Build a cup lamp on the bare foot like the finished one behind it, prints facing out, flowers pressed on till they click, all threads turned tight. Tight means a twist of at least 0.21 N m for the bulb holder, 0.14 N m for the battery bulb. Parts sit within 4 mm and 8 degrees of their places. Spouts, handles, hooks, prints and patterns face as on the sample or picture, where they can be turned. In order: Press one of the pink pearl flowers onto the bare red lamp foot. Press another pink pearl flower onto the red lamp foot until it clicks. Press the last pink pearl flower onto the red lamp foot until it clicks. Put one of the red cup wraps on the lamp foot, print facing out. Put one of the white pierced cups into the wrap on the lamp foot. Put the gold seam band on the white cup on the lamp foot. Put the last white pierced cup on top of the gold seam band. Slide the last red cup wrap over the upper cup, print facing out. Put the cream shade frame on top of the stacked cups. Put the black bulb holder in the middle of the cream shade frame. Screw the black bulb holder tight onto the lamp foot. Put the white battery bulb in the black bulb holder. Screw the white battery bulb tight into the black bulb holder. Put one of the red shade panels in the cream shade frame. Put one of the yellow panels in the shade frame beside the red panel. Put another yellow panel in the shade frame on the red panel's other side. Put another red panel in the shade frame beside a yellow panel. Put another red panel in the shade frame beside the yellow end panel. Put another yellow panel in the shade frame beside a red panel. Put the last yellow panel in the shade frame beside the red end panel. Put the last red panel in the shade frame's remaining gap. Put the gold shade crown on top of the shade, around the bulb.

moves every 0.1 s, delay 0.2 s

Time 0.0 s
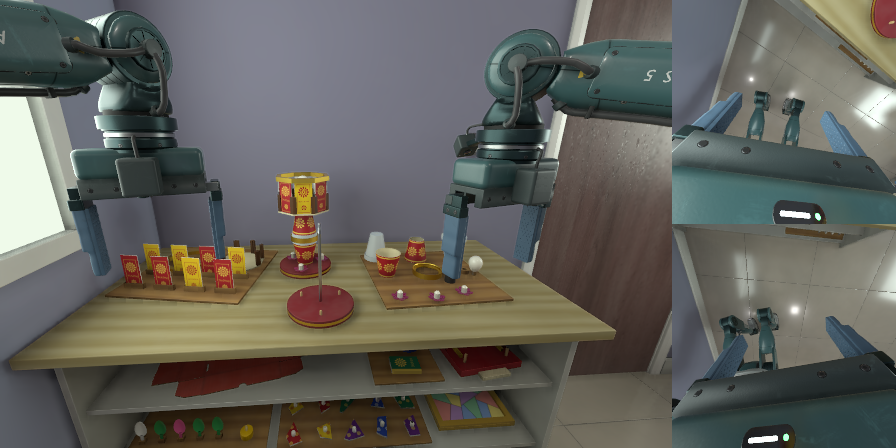C517 R546540329499600500592501538110e603502283 L449537324500600500593500538110e420496257 E478517

hold
R500498500 L500498500
R500492500e500492500 L500492500e500492500
R500483500e500483500 L500483500e500483500
R500476500e500477500 L500476500e500477500
R500473500e499475500 L500473500e502477500
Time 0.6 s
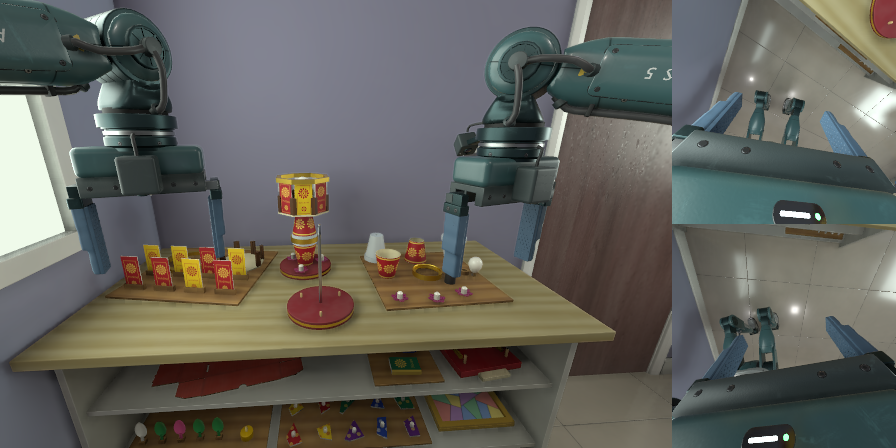C517 R547540329499600500592501538110e603502283 L449537324500600500593500538110e421496257 E478517

R500474500e499477499 L500474500e502478500
R500478500e499478500 L500477500e501479500
R500480500e500479500 L500480500e500479500
R500480500e500479500 L500480500e499479500
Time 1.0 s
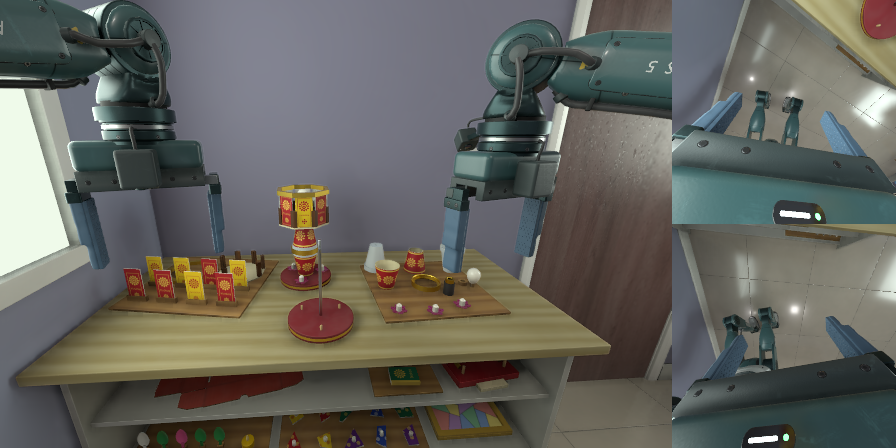C517 R547538329499600500592501538110e603502283 L449535324500600500593500538110e421496257 E478517

R500479500e500479500 L500480500e499479500
R500480500e501480500 L500481500e499479500
R500484500e502481501 L500484500e498479500
R500492500e502488501 L500491500e498486500
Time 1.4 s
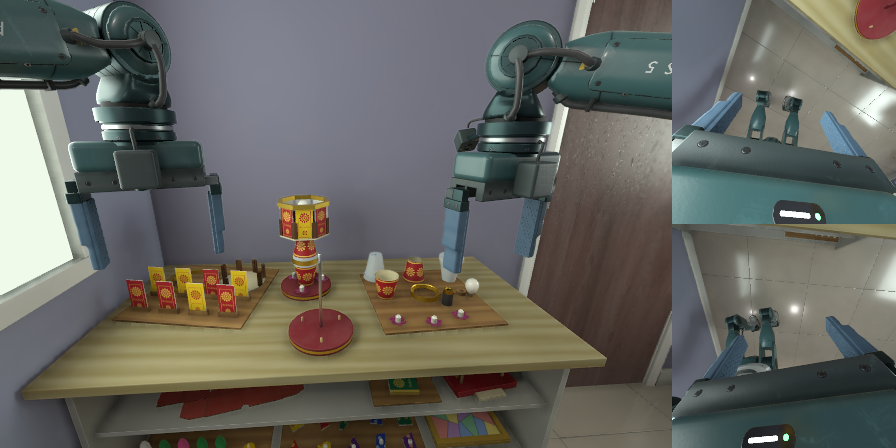C517 R547538329499600500592501538110e603502283 L449536324500600500593500538110e421496257 E478517

hold
hold
hold
hold
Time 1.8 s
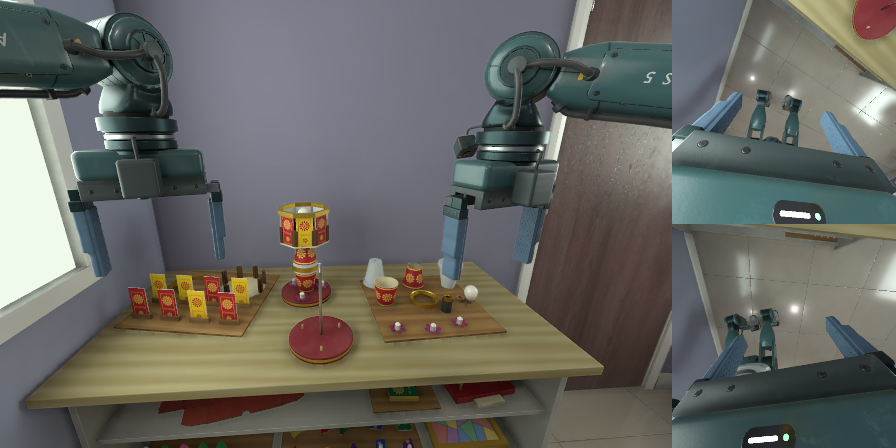C517 R547540329499600500592501538110e603503283 L449537324500600499593500538110e420496257 E478517

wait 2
R502499500500501500500
R505499501501502501500
R508499501501503502500
R511499502501505502500e508504493
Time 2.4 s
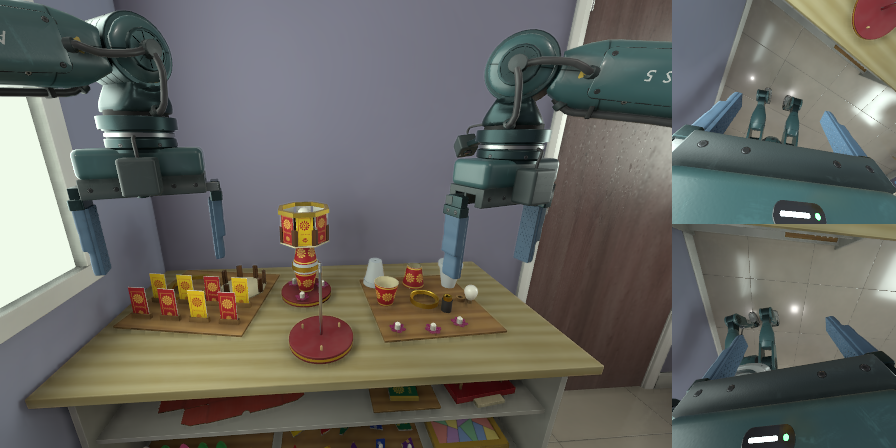C517 R547540329499600500593501537110e604503282 L449537324500600500593500538110e420496257 E478517

R515499502501506503500e509504490
R517499502501507504500e511507489
R519501501501508504500e513511489
R521502502501509504500e514512489
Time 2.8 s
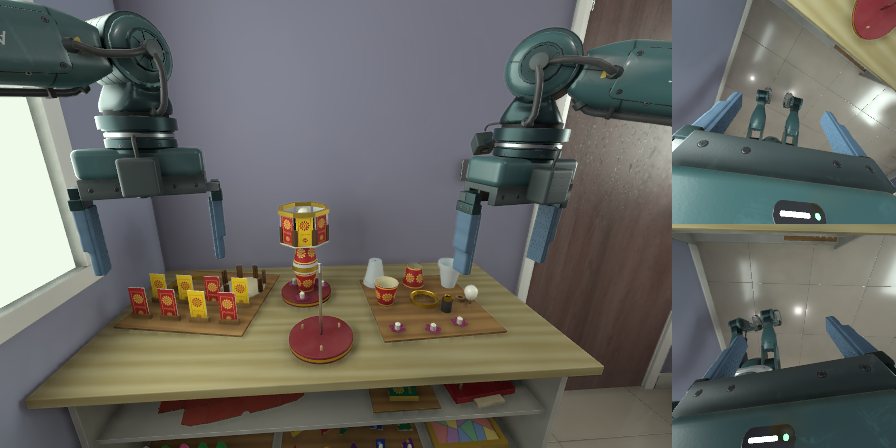C517 R552540330495600502595504531110e608506279 L449537324500600500593500538110e420496257 E478517

R522503502501509505500e515515489
R522505502501509506500e516518489
R522507501500509507500e516521489
R521509502500509508500e515522491
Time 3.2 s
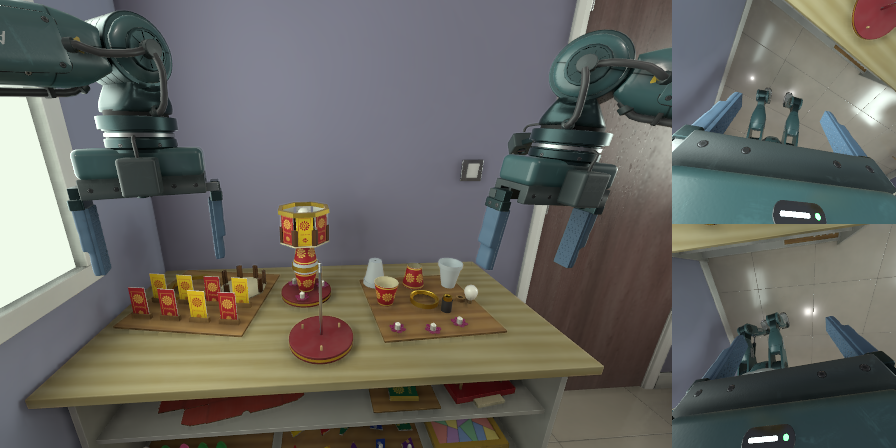C517 R561540331488599504598511518110e615512274 L449537324500600500593500538110e420496257 E478517

R519511502499509508500e515525492
R515513503499508508500e513526495
R512515503498507509500e511527498
R508517504498506509500e510529501
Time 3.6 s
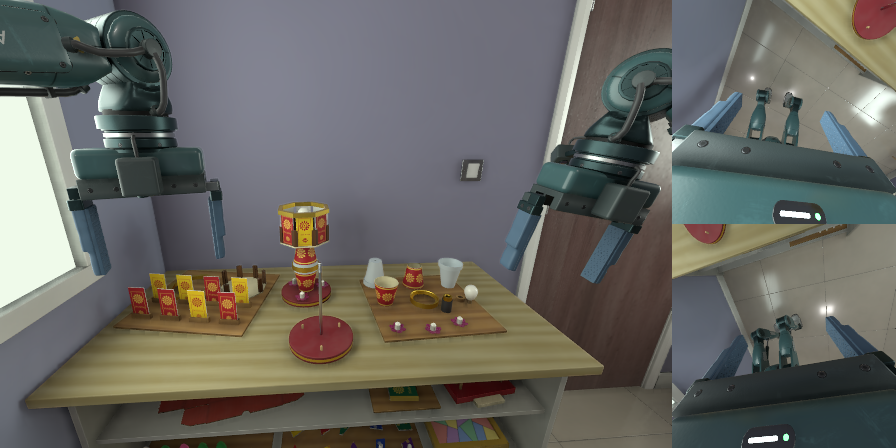C517 R570545332476597506597524504110e621522271 L449537324500600500593500538110e420496257 E478517

R504518505498505508500e508530504
R499518506498503508500e505530508
R494517507497502507500e502528512
R489516508497501507500e499526517
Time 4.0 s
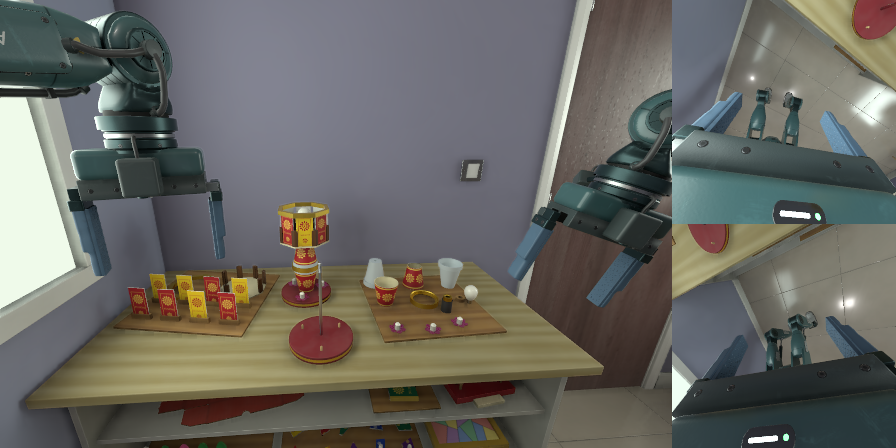C517 R572552334465594505594535497110e624535273 L449537324500600500593500538110e420496257 E478517

R484515509497499506500e497525520
R480512509498498504500e495520521
R477511509499497503500e492516522
R475510509499496501500e490514524
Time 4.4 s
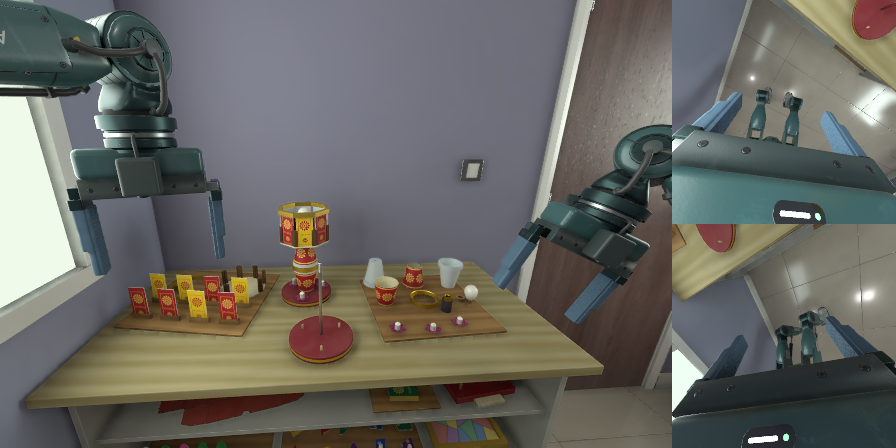C517 R567558337456590501590544495110e623545280 L449537324500600500593500538110e420496257 E478517

R475512509498494499500e488510526 Le499499500
R474513508498493497500e486504526 Le499500500
R474511507498492495500e484499526 Le501501500
R474509506499492493500e482495525
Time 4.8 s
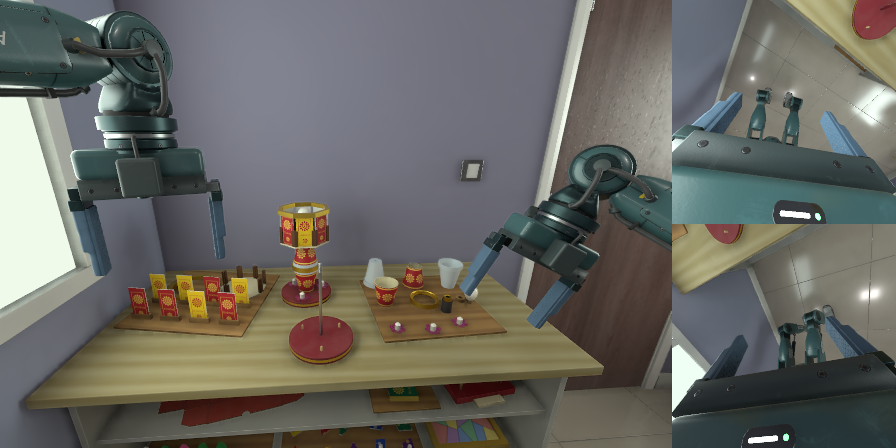C517 R557563341456590496590544500110e618550290 L449537324500600500593500538110e420496257 E478517

R478507506500493492500e483492522
R480505505501493491500e484490520
R483502505502494491500e484487518
R485501504503495490500e485483515
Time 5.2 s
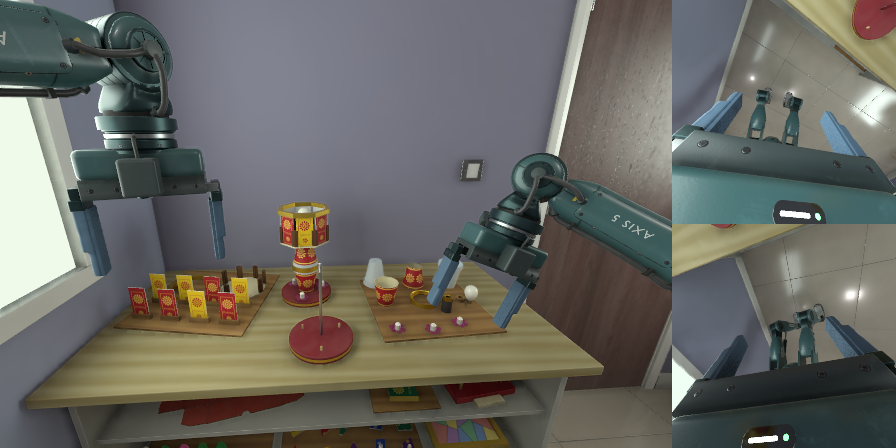C517 R546567344468594491594533511110e611547300 L449537324500600500593500538110e420496257 E478517

R489499504503496490500e487484512
R491498504503496490500e487484511
R494498505503497491500e489484508
R496497504503498492500e490484506
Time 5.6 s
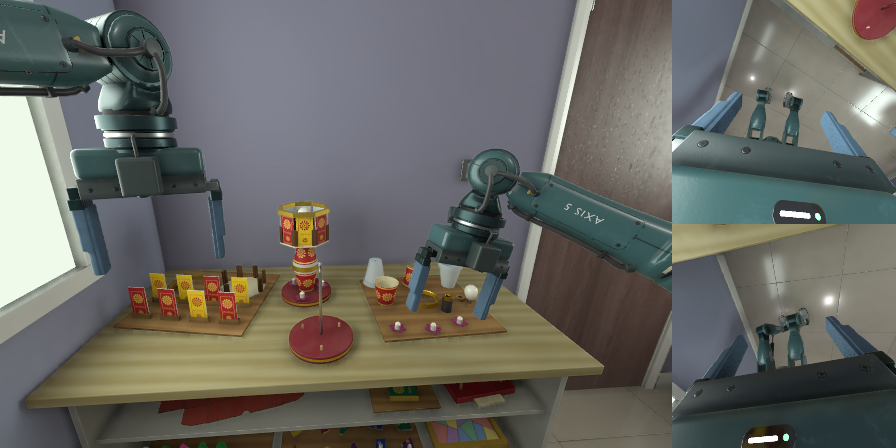C517 R541567345481598492596520518110e605540306 L449537324500600500593500538110e420496257 E478517

R497496504503499492500e492486504
R498496504503499493500e492486503
R499497503503499494500e494489502
R500497502503499495500
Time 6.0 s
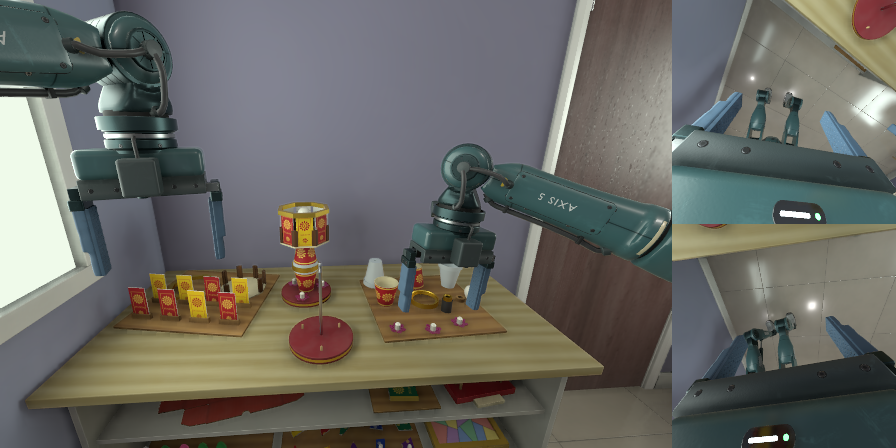C517 R539565347494600497598506521110e601533308 L449537324500600500593500538110e420496257 E478517

R501498502502500496500e497492500
R501499501
hold
R500499500
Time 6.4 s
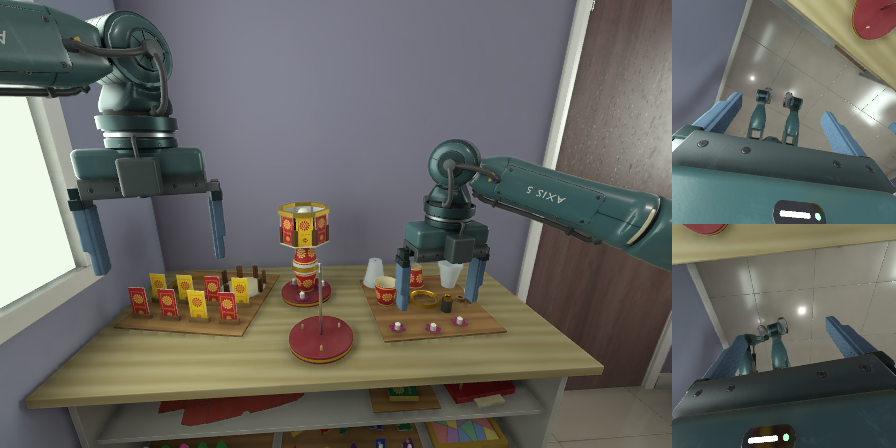C517 R539564348500600500598500522110e600530308 L449537324500600500593500538110e420496257 E478517

hold
hold
hold
B502499500
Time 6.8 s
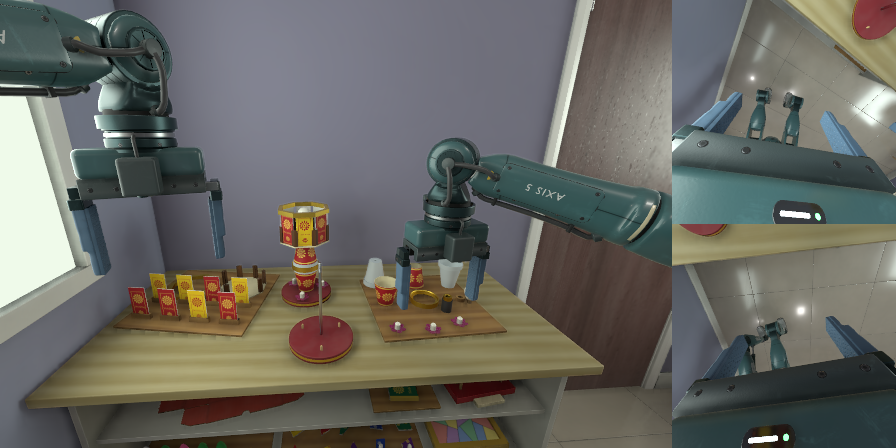C517 R539564348500600500598500522110e600530308 L449537324500600500593500538110e420496257 E478517

B508497498
B517493496
B527488494
B536484493
B544481491
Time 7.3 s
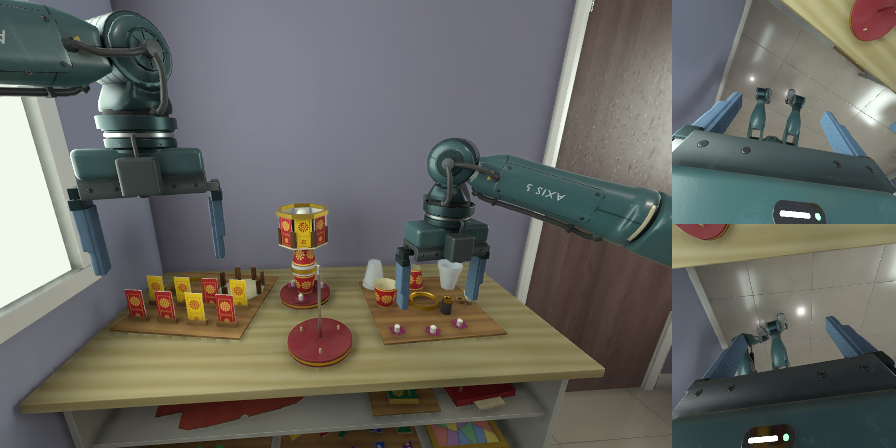C517 R539564348500600500598500522110e600530310 L449537325500600500593500538110e421496259 E478517

B550479490
B556476489
B560474488
B562473487
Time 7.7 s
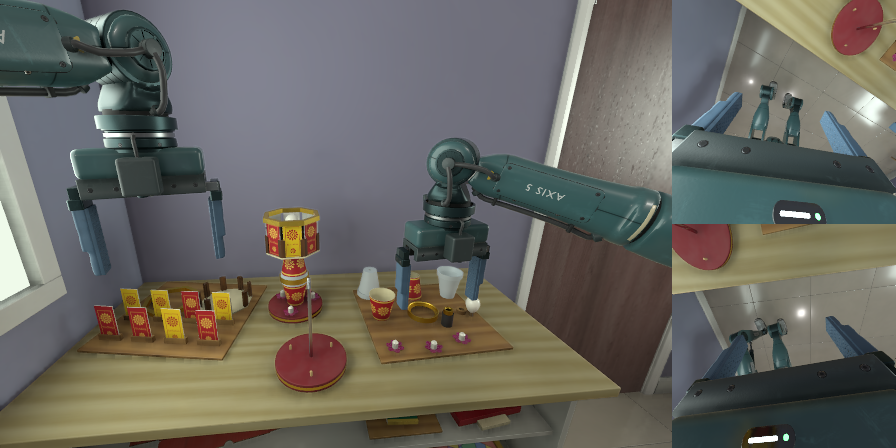C517 R539564348500600500598500522110e600530312 L449537325500600500593500538110e421496261 E478517

B564472486
B565472486
B564472487
B561473488
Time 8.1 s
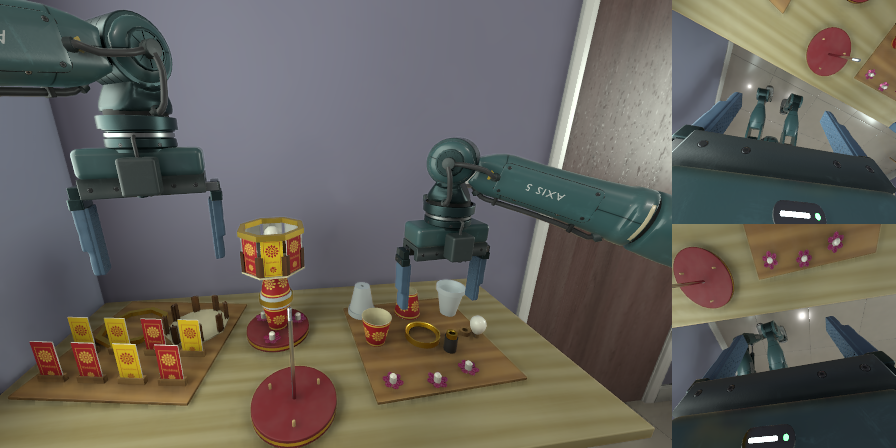C517 R539564348500600500598500522110e600530312 L449537324500600500593500538110e421496261 E478517

B558475488
B553477489
B547480490
B540483491
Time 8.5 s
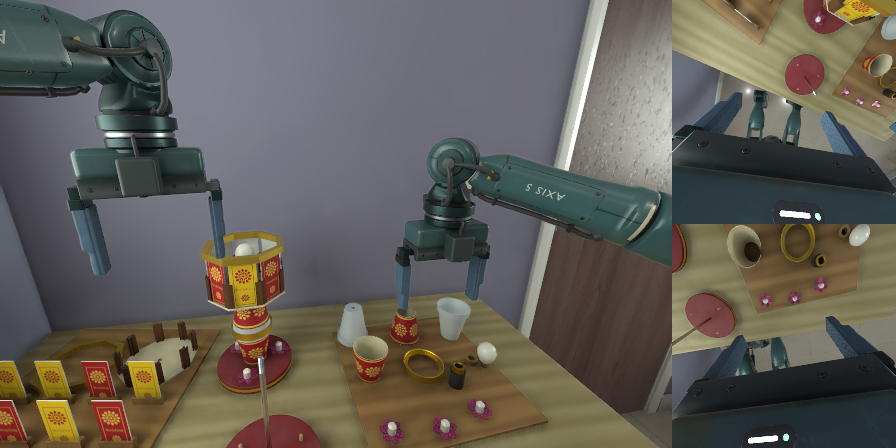C517 R539564348500600500598500522110e600530310 L449537324500600499593501538110e421496260 E478517

B532487493
B523490495
B514494497
hold
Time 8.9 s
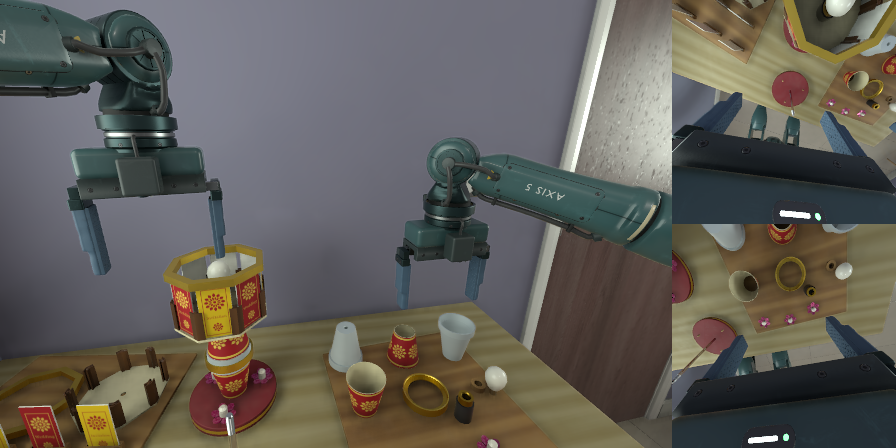C517 R539564348500600500598500522110e600530309 L449537324500600499593501538110e421496258 E478517

hold
hold
hold
hold
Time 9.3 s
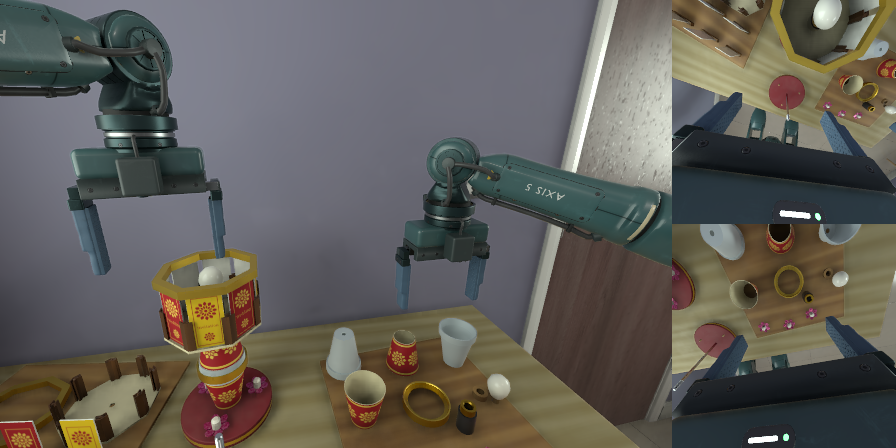C517 R539564348500600500598500522110e600530308 L449537324500600500593500538110e421496257 E478517

E500504
E498524
E496553
E495580
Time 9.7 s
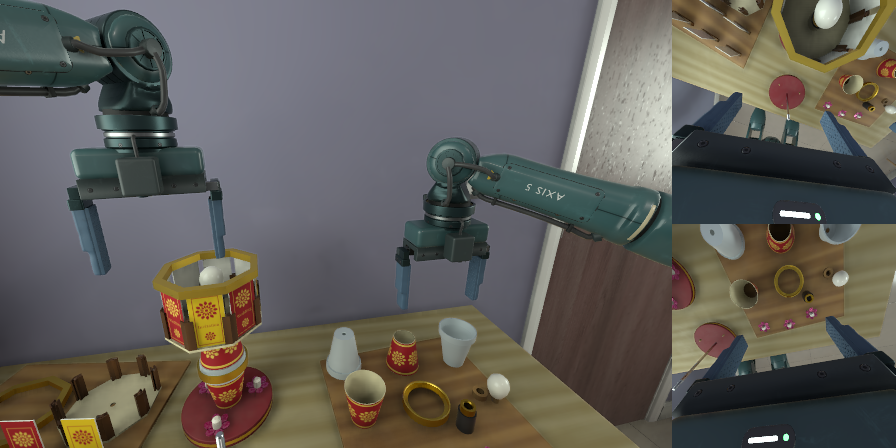C517 R539564348500600500598500522110e600530308 L449537324500600500593500538110e420496257 E478518

E494589
E495574
hold
hold
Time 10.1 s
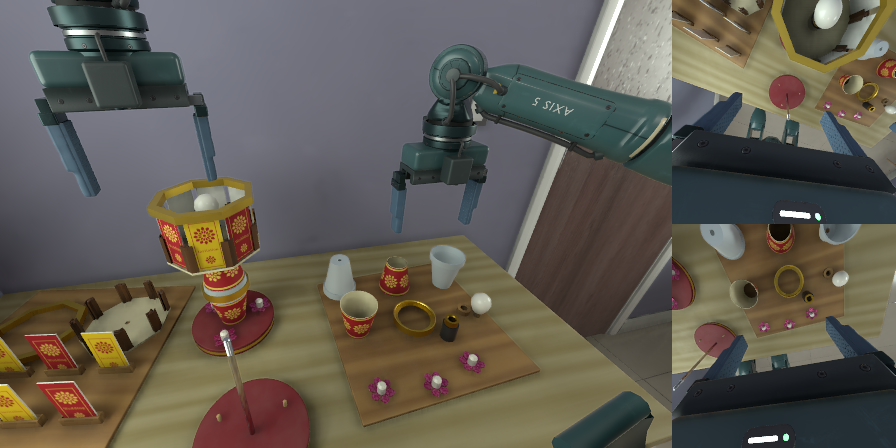C535 R537556350500600500597500524110e598522311 L447529325500600500592500540110e420488256 E477535

hold
hold
hold
hold
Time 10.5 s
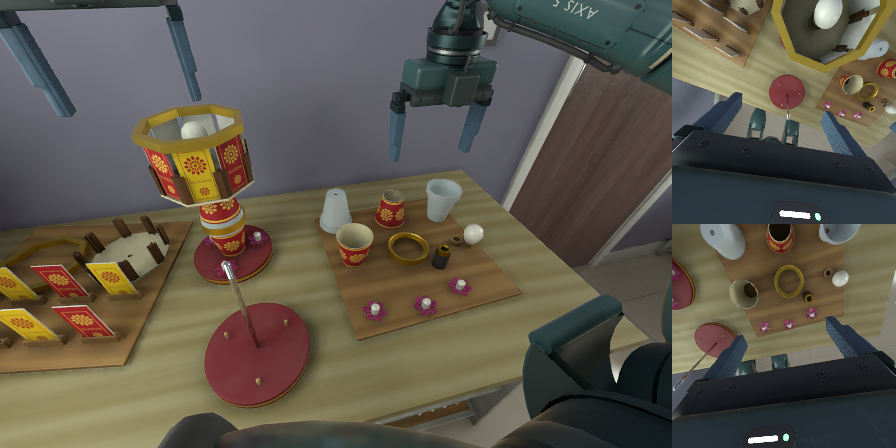C541 R536554351500600500597500524110e597520313 L447526325500600500592500540110e420485257 E476541

hold
R501504495 L495496500500499500500
R502511490499500500460 L488492499500497500500
R504523484497500499460 L476492497500492500500
R504534480496500499460 L465496494500487500500
R505545477495501499460 L455502492500482500500
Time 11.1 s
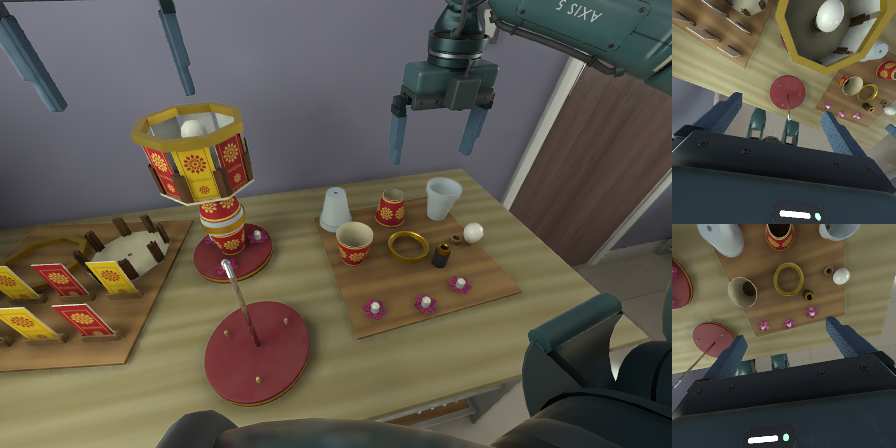C541 R537558347500600498597500524098e600522312 L442524325500600500589500545110e418485256 E476541

R505551474494501499460 L448506491500480500500e476500483
R505553474493500499460 L447508491500479500500
R505554475494500499467 L447510491500479501500
R505554476494500499500 L453511492500483501500
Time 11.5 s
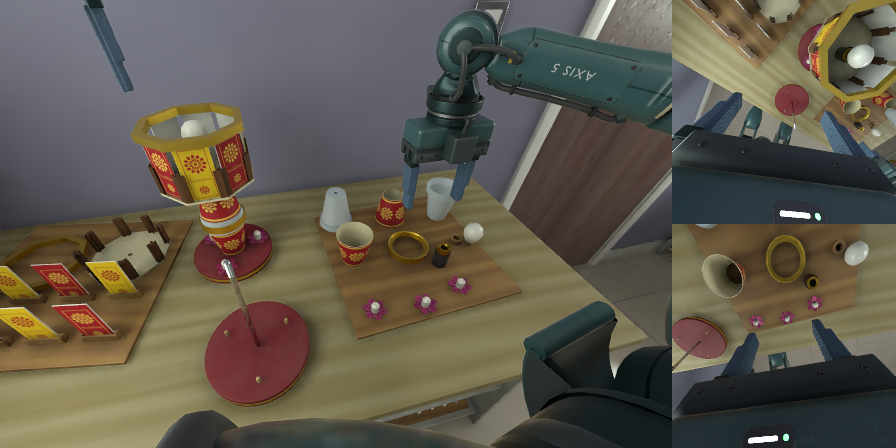C541 R539576338502600491597500524066e605530309 L424525322500600500576500565110e408486249 E476541

R505553476494500499500e503510497 L461510494500488501500
R505548480495500499500e501508499 L473508496500493500500
R504541485496500499500 L482506497
R502530490 L491503498
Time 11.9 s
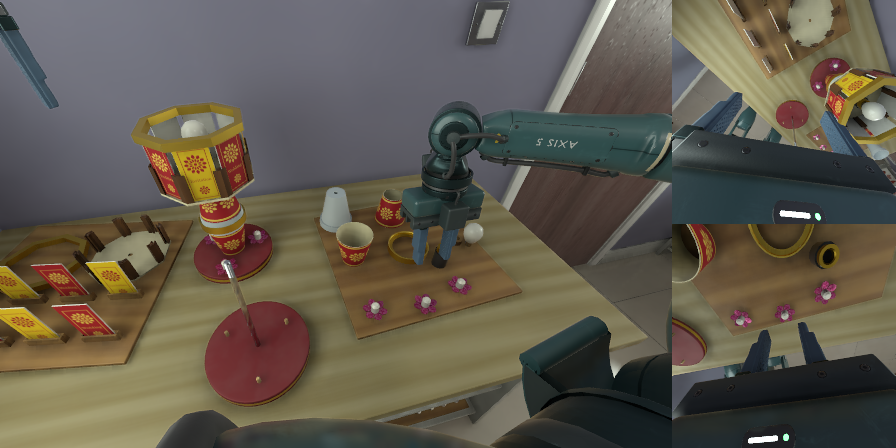C541 R541598328504598483597501523038e607535308 L406529319499600500560500580110e401488245 E476541

R501520494
R500509498
hold
hold
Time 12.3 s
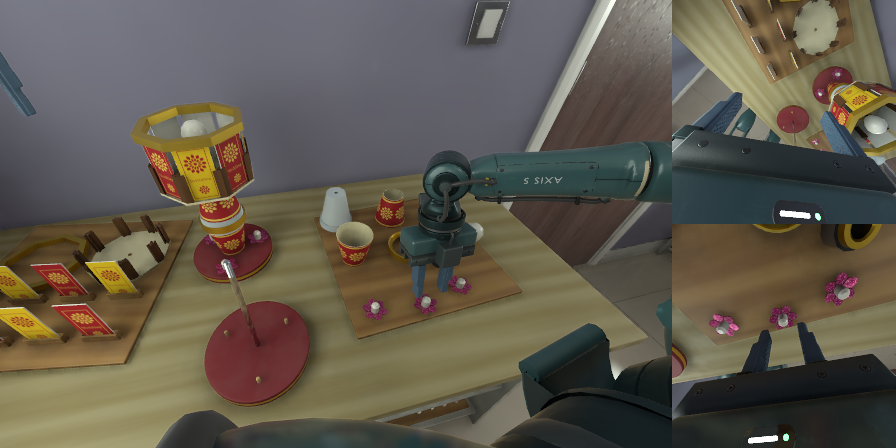C541 R542610324504598480597500523038e607537308 L402531318500600500559500581110e399489244 E476541

R500500500
R500501500500500500484
R500507500
R500514500
R500517500
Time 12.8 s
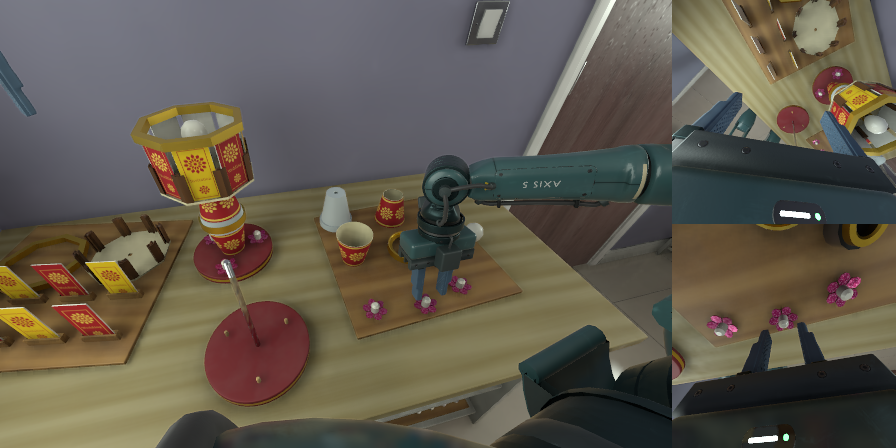C541 R541610324504598480597501523029e606538308 L402531318500600500559500581110e399489244 E476541

R501516500
R500510500
hold
hold
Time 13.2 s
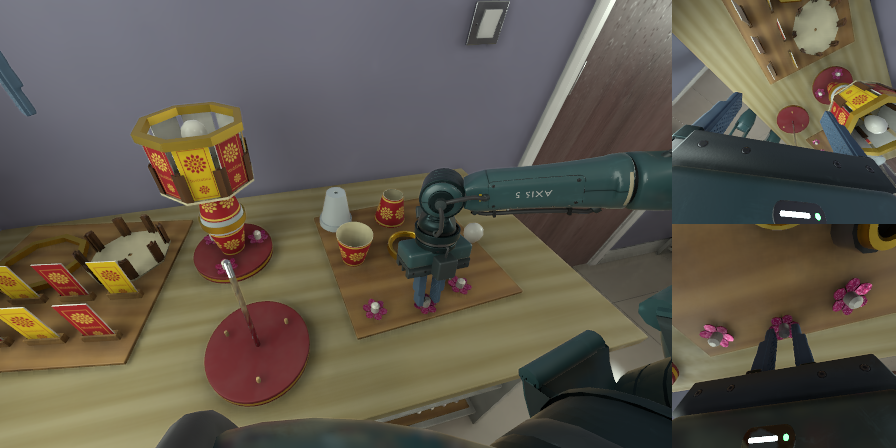C541 R542617324504598480597500523022e605539309 L403530318500600500559500581110e400489244 E476541

R500500500500500500490
hold
hold
hold
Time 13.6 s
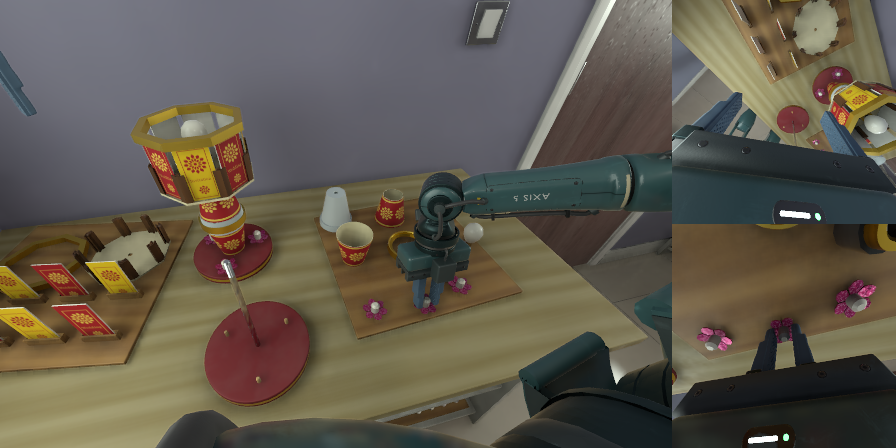C541 R542617324504598480597500523022e605539309 L403531318500600500559500581110e399489244 E476541

hold
hold
hold
hold
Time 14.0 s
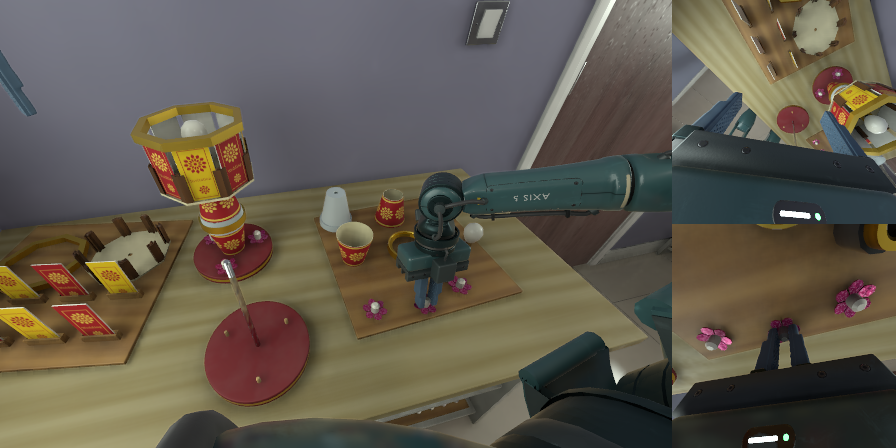C541 R542617324504598480597500523014e605539309 L403531318500600500559500581110e399489244 E476541

hold
hold
R499491500
R496482499
R483479497
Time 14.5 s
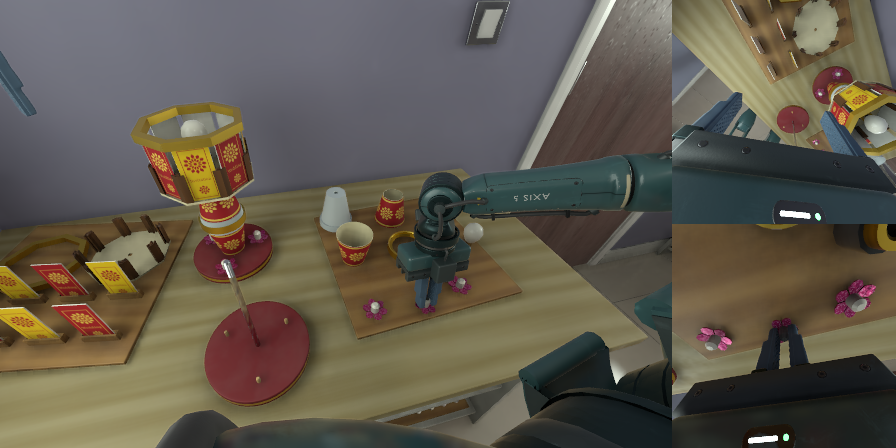C541 R541616324504598480597500523013e606539309 L403531318500600500559500581110e399489244 E476541

R467481494
R451484492e464489530
R440487490e452488535
R435491489e444489534
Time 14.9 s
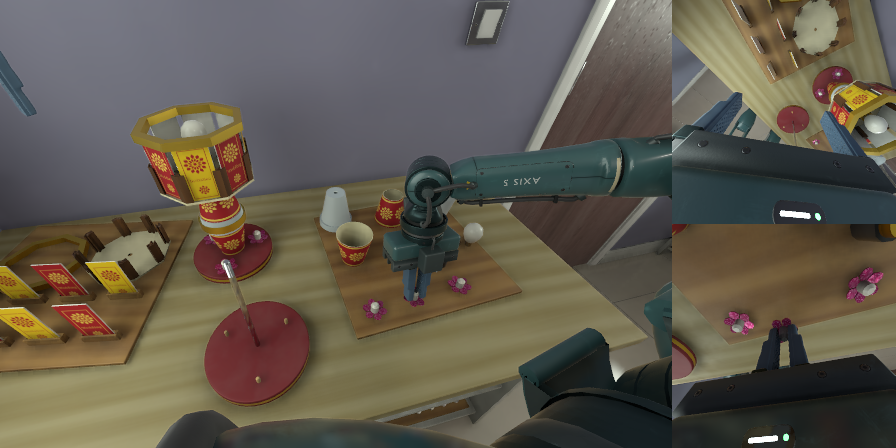C541 R529608322505598480597500524013e597535316 L402530318500600500559500581110e399489244 E476541

R434493488e439493530 Le501497499
R435496488e437497524
R436498488e437499518
R440502489e440501511
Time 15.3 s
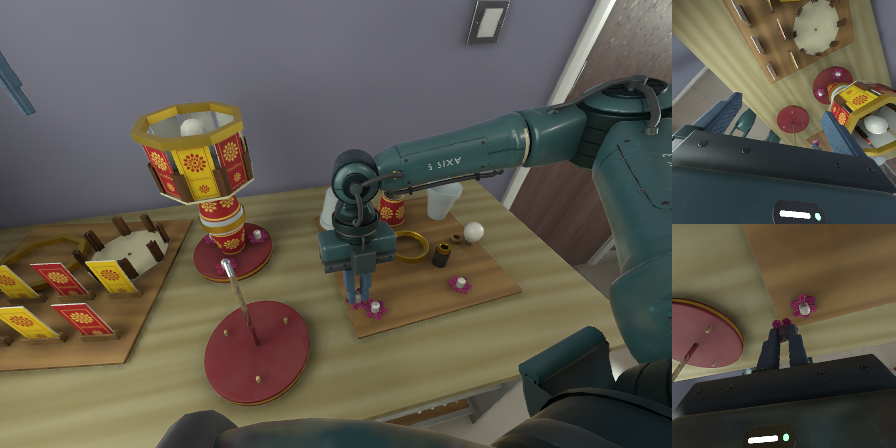C541 R502605317505598480597500524013e572533329 L403531318500600500559500581110e400489244 E476541

R447505491
R462508494500500501500
R477509496
R491507499
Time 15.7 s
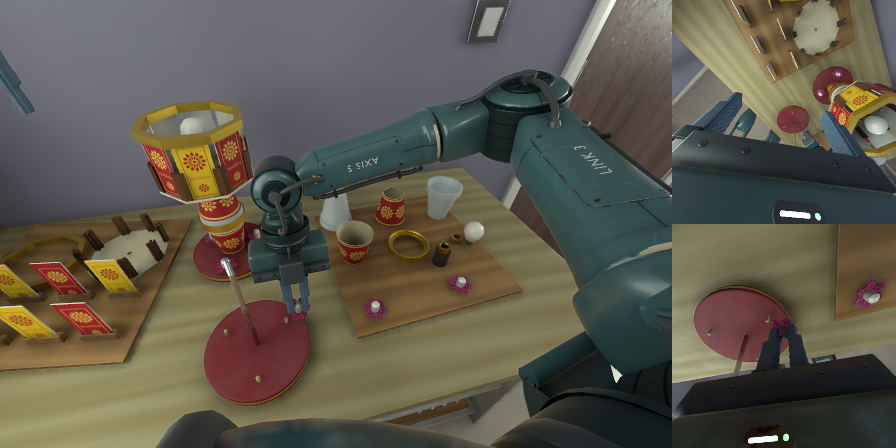C541 R480605312505598479597500524013e550533332 L403530318500600500559500581110e400488244 E476541

R497503500
hold
hold
R501504501
R501509502
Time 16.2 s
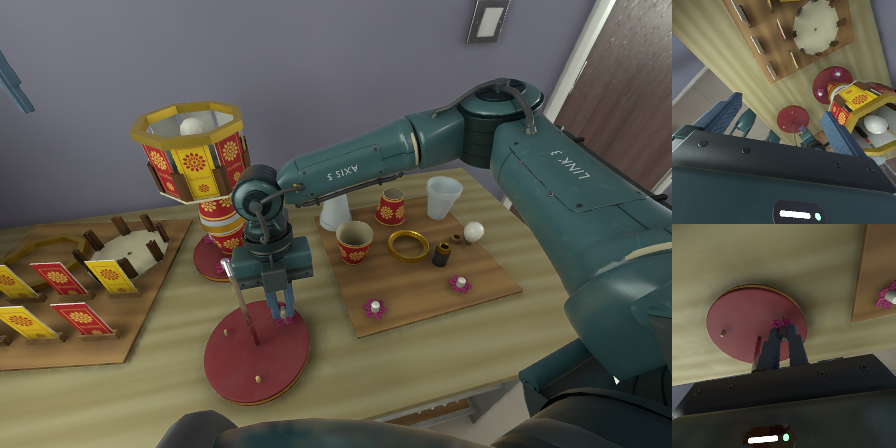C541 R477607312505598479597500524013e547534332 L403530318500600500559500581110e400488244 E476541

R501510502
R500508501501500500494
R500507500501500500494
R500508500500500500494
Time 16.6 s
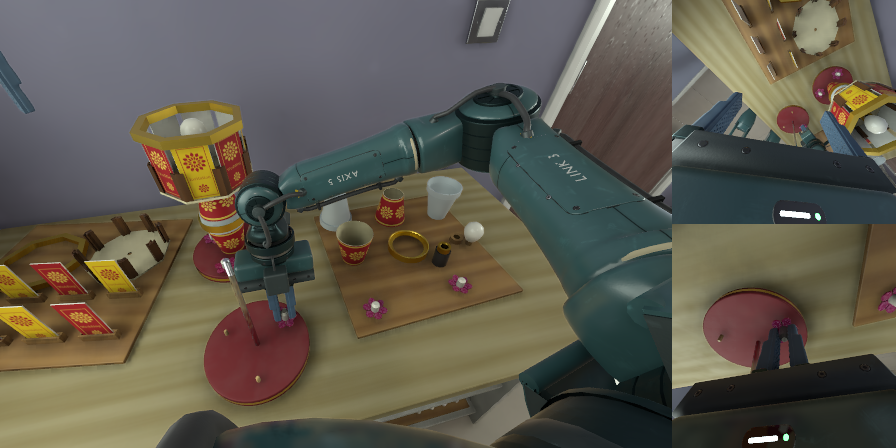C541 R478611313504598480597500523013e547536332 L403530318500600500559500581110e400488244 E476541

R500510500
R500509500
R500508500
R500509500
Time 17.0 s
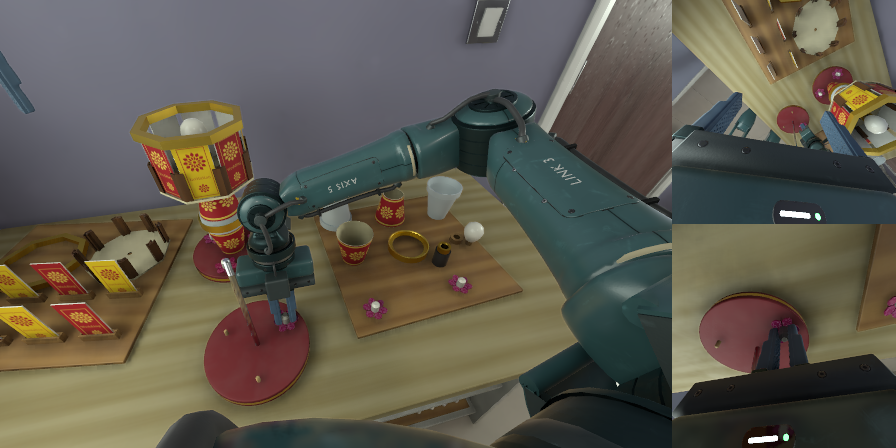C541 R478613313504598480597500523013e546538332 L403530318500600500559500581110e400488244 E476541

R500510500
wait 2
R500506500
R500502500500500500516
R500501500
